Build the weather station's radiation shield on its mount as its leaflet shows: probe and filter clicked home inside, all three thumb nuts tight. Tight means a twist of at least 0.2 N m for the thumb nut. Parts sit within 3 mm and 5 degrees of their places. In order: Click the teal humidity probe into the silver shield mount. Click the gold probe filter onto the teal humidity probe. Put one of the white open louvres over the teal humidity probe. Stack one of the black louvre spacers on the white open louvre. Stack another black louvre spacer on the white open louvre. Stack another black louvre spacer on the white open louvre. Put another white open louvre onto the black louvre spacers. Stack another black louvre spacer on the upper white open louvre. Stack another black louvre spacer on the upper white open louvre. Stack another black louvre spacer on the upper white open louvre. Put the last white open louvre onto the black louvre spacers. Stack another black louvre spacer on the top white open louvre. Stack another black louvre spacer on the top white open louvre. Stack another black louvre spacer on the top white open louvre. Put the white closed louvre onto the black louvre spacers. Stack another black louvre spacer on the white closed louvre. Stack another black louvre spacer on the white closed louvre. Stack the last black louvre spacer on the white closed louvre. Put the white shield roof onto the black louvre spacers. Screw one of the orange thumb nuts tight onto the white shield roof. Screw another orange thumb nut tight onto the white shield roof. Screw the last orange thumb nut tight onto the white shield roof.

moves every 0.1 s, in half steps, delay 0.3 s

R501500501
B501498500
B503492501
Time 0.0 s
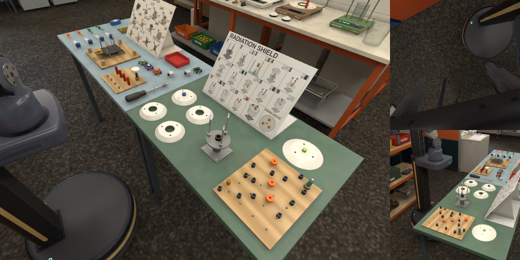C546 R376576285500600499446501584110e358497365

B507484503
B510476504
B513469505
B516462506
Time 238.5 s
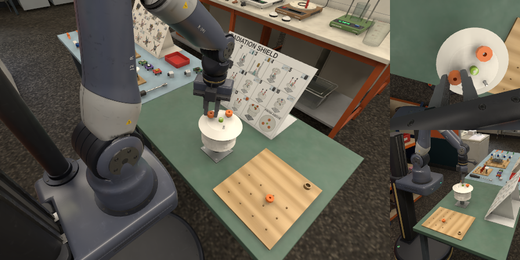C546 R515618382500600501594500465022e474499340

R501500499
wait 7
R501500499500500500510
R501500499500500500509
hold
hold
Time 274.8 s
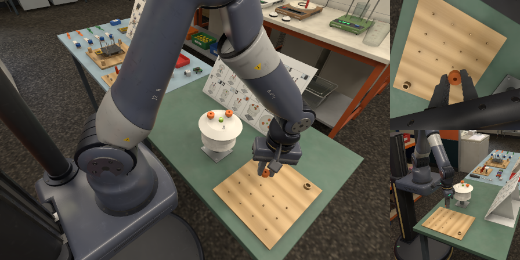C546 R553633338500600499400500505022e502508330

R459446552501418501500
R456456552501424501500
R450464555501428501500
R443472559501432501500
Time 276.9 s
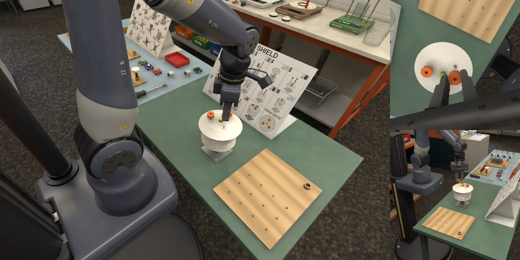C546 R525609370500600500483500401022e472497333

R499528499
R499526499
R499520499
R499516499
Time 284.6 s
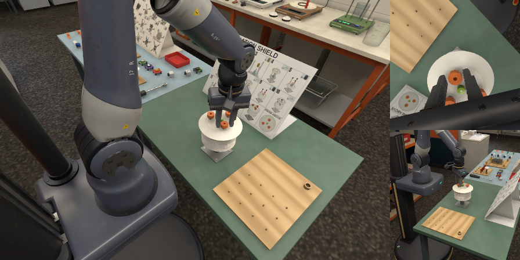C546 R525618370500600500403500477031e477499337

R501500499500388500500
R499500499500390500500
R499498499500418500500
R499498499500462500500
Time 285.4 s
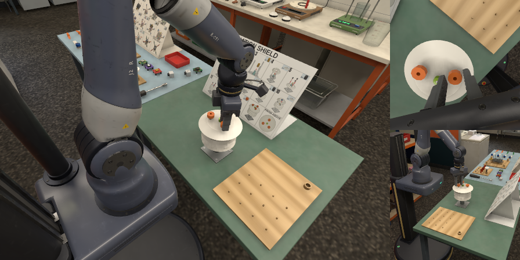C546 R525618370500600500507500400031e477499337

hold
hold
R499500499500530500500
R499500499501574499500
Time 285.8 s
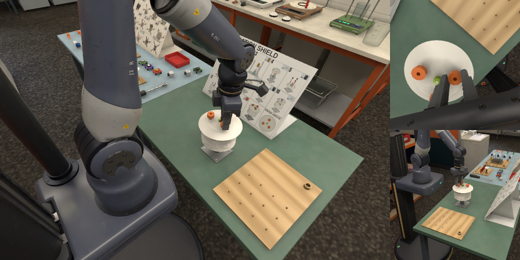C546 R525618370500600500507500400023e477499337

R499500499501602499500
R499500499501610501500
R500500500501612501500
R500500500500608500500
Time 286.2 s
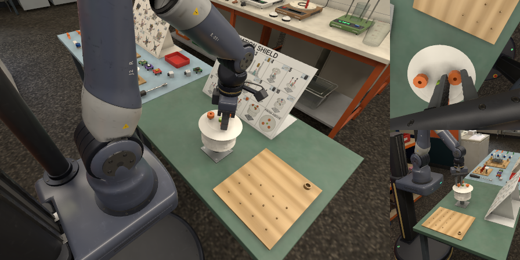C546 R525618370501600500472501404023e477499336

R500500500500612500500
R500500500501610501500
R500500500501610501500
R500500500500612500500
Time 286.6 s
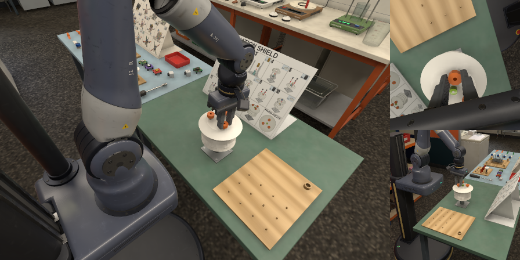C546 R525618370501600500410501457023e477499336

R500500500500612500500
R500500500500610500500
R500500500500612500500
R500500500500612500500
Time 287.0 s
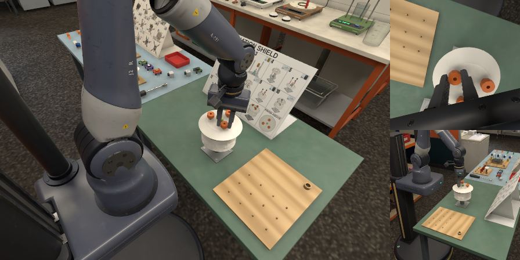C546 R525618370501600501408500538023e477499336

R500500500500608500500
R500500500500610500500
R500500500500612500500
R500500500501612499500
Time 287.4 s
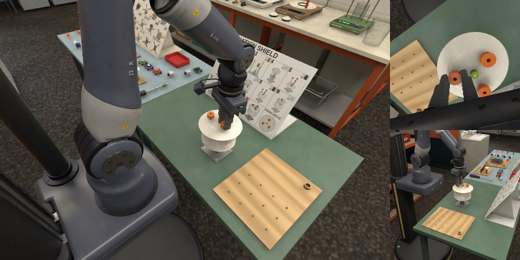C546 R525618370500600500466500594023e477499337

R501500499501610499500
R501500499500610500500
R501500499500610500500
R501500499500608500500
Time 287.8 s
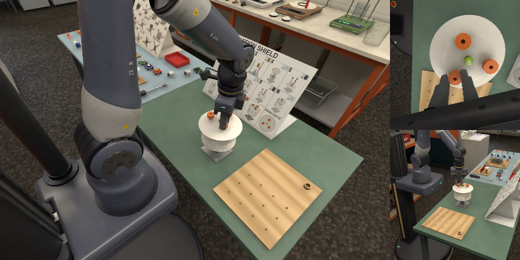C546 R525618370501600501547499588023e477499337

R500500500501608499500
R500500500501612499500
R500500500500612500500
R500500500500610500500
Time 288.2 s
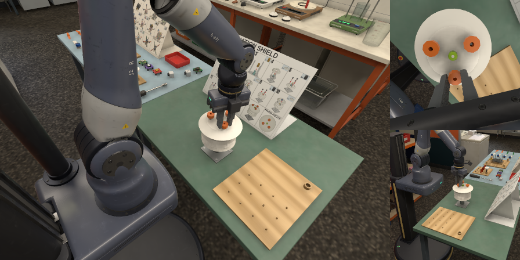C546 R525618370501600500597499525023e477499337

R499500499500582500500
R499500499500538500500
hold
hold
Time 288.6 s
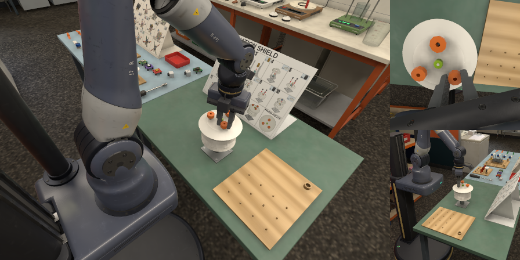C546 R525618370501600500584500446023e477499337

hold
R499500499500500500510
R500500500500500500508
hold
hold
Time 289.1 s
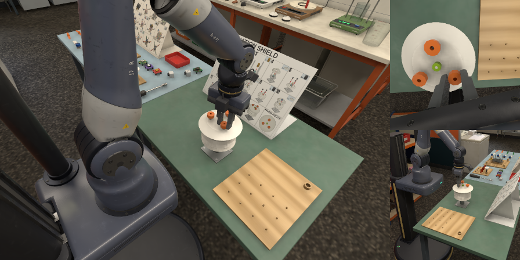C546 R525618370501600500579500439023e477499337

R500498497
R500498497500470500500
R499500499500426500500
R500500500500398500500
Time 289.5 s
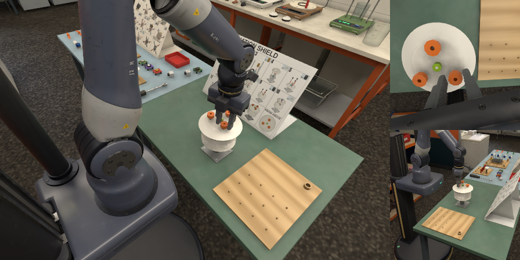C546 R525618370501600500579500439031e477499337

R500500500500390500500
R501500499500390500500
R500500497500390500500
R499498499500388500500
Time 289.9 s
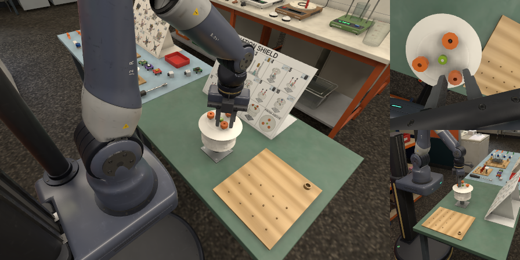C546 R525618370501600500600499492031e477499337

R499498499500390500500
R500500500500392500500
R501500499500390500500
R500500500500390500500
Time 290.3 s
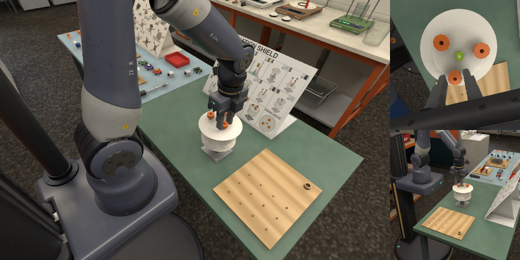C546 R525618370501600501579499561031e477499337

R499500499500388500500
R499500499500388500500
R501498499500392500500
R501498499500392500500
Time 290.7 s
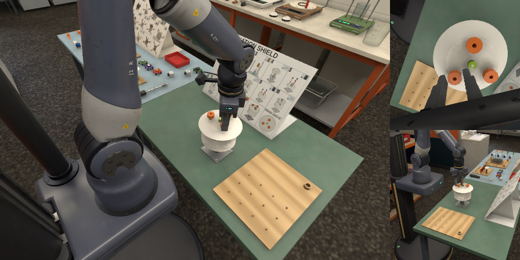C546 R525618370501600501497499600031e477499336

R499500499500388500500
R499500499500388500500
R500500500499390499500
R501500499499388499500
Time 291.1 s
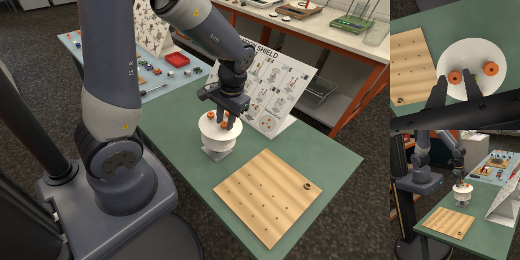C546 R525618370500600501425499566031e477499336

R499498499500390500500
R499498499500392500500
R500500500500390500500
R501500499500388500500
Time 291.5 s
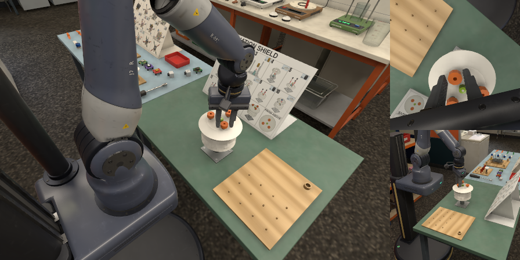C546 R525618370501600501400501498031e477499337

R501500499500388500500
R499500499500390500500
R499500499500390500500
R499498499500420500500
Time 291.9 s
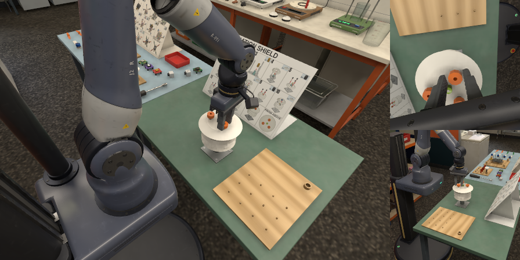C546 R525618370500600501442501418031e477499337

R501498499501464499500
R501500499501492499500
R499500499500500500487
hold
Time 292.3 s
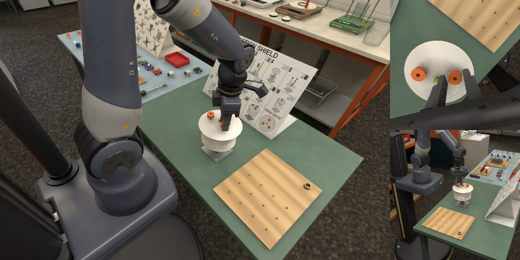C546 R525618370500600500506500400031e477499337

hold
hold
hold
R501498499500528500500
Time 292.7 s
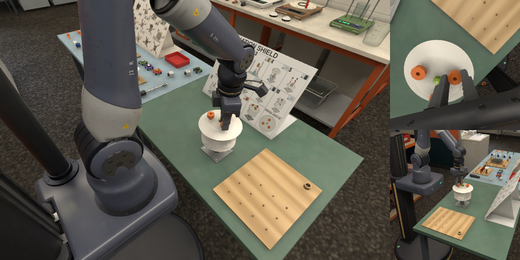C546 R525618370500600501507500400023e477499337

R501500499500574500500
R501500499500602500500
R501500499500610500500
R501500499500612500500
R501500499500612500500
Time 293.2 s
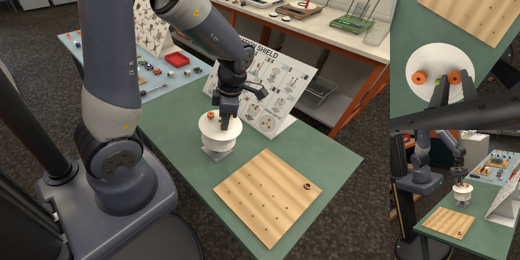C546 R525618370500600501481501402023e477499337

R501500499500610500500
R500500500500610500500
R500500500500610500500
R499500499500610500500
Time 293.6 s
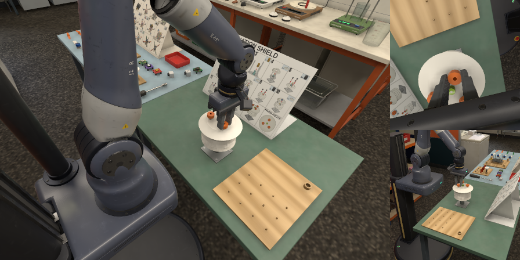C546 R525618370500600501420501439023e477499337

R499500499500610500500
R499500499500610500500
R499500499500612500500
R499500499500612500500
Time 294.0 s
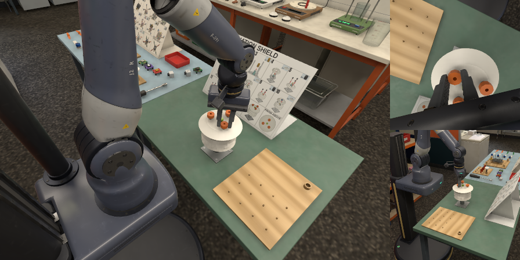C546 R525618370501600501404500528023e477499337

R499500499501610501500
R499500499501610501500
R500500500500612500500
R500500500500610500500
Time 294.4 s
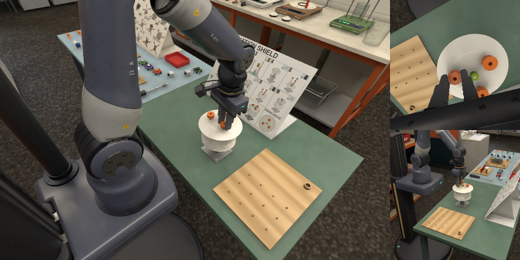C546 R525618370501600500457500590023e477499337

R500500500500610500500
R500500500500612500500
R500500500501612499500
R500500500501610499500
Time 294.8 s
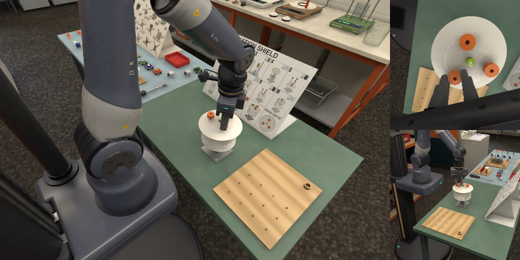C546 R525618370500600500537499593023e477499337

R500500500500610500500
R500500500500610500500
R500500500500610500500
R500500500501610499500
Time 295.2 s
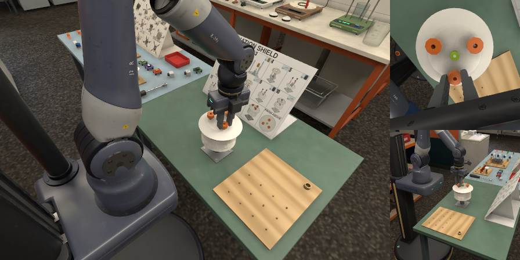C546 R525618370501600501594499533023e477499337

R500500500501582499500
R500500500500536500500
hold
hold
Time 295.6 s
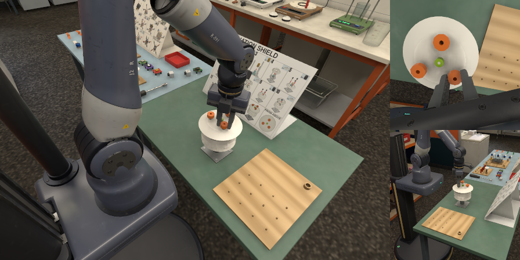C546 R525618370501600500588500453023e477499337

R500500500500500500510
R500500500500500500508
hold
hold
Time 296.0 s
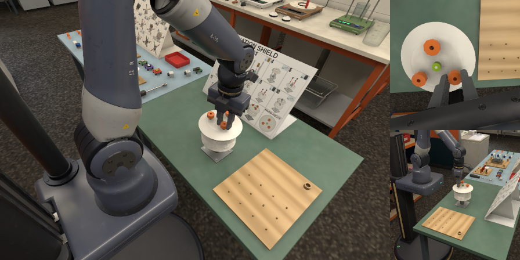C546 R525618370501600500580500439023e477499337

R500498497500490500500
R500498497500448500500
R500500500500410500500
R500500500500392500500
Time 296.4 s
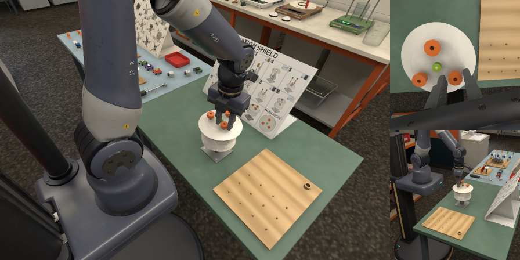C546 R525618370501600500580500439031e477499337

R500500500500388500500
R500498497500392500500
R500498497500390500500
R499500499500388500500
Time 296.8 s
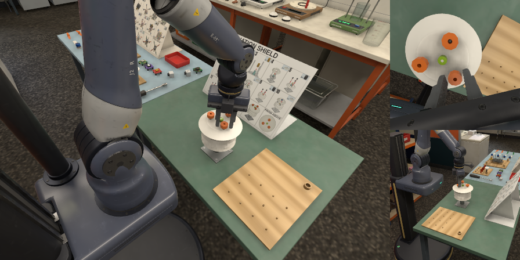C546 R525618370501600500600499493031e477499337

R500500500500390500500
R500500500500388500500
R499500499500392500500
R499500499500390500500
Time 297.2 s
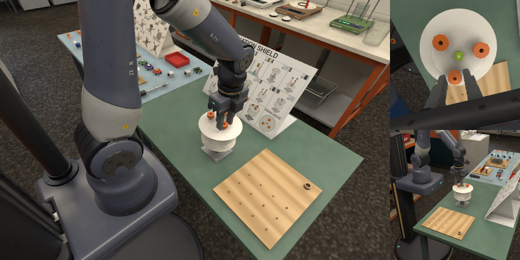C546 R525618370501600501573499568031e477499337

R501498499500390500500
R501498499500392500500
R499500499500388500500
R499500499500388500500
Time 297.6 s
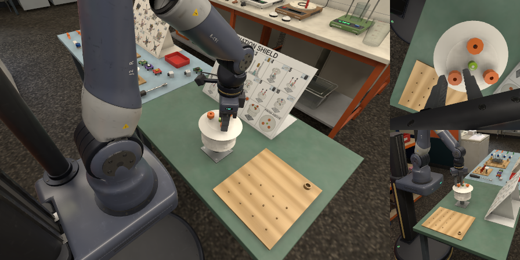C546 R525618370501600501497499600031e477499337

R500500500500390500500
R501500499499390499500
R500500497499388499500
R499498499500390500500
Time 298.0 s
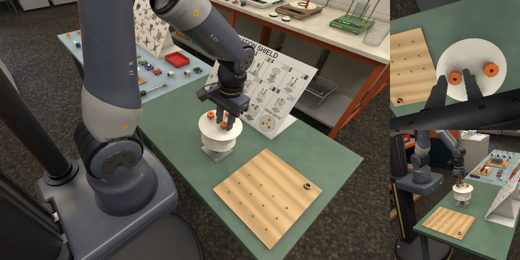C546 R525618370500600501425499566031e477499336

R500498500500390500500
R500500500500390500500
R499500499500390500500
R499500499500390500500
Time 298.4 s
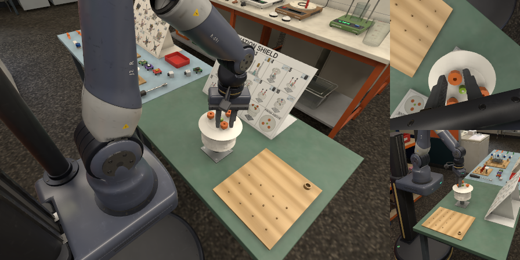C546 R525618370500600501401500488031e477499337

R501500499500388500500
R501500499500390500500
R500498497500400500500
R499498499500442500500
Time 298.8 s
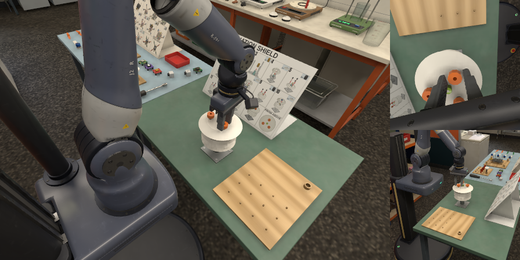C546 R525618370500600501442501419031e477499337

R500500500501480499500
R500500500
R499498499500500500487
hold
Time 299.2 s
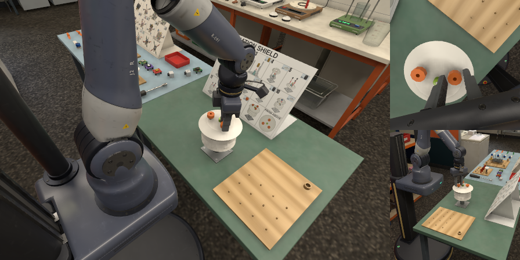C546 R525618370500600500506500400031e477499337

hold
hold
R501500499500512500500
R501500499500552500500
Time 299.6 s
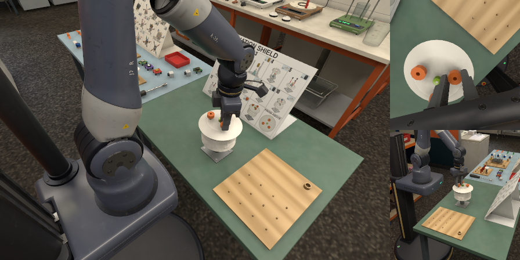C546 R525618370500600501507501400024e477499337

R501500499500590500500
R500500500500608500500
R500500500500612500500
R501500499500612500500
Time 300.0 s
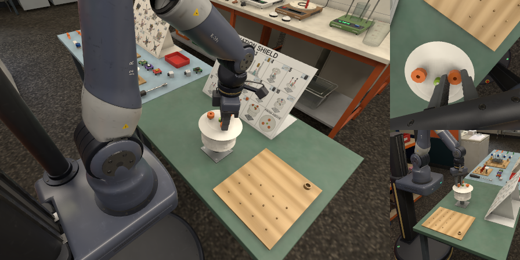C546 R525618370500600501490501400023e477499337

R501500499500612500500
R501500499500610500500
R500500500500610500500
R500500500500612500500
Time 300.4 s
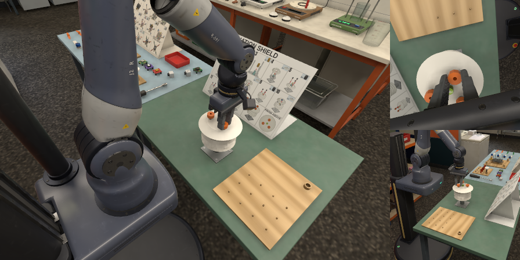C546 R525618370500600501420501439023e477499337

R500500500500612500500
R499500499500608500500
R499500499500610500500
R499500499500610500500
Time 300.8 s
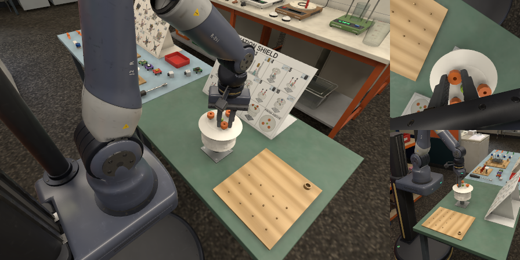C546 R525618370500600501402500519023e477499337

R499500499500610500500
R500500500500610500500
R500500500500608500500
R500500500501610499500
